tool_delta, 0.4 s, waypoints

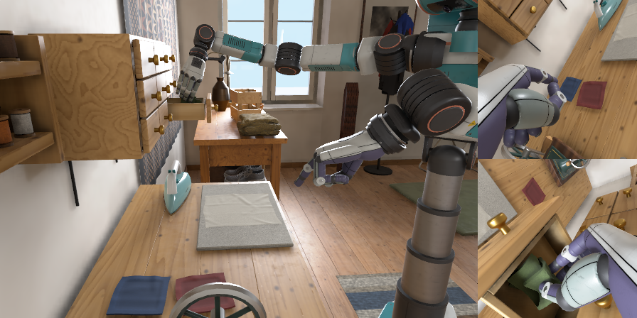R -175 144 1146, -39 91 12, 8 17 -98, 11, tips 19 33 124, 22 60 122, 4 59 124, -12 58 119, -27 76 107. L 158 241 522, -16 99 1, 85 14 -51, 0, tips 33 -78 94, 29 -110 116, 5 -29 74, -8 -26 69, -19 -28 64. Camera 570, 0 31 95, 100 0 0

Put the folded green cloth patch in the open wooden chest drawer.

R505511519497502501489t499504499i500497499m500499500l500500500 L500500500t500500500i500501500m500500500r500500501l501499500
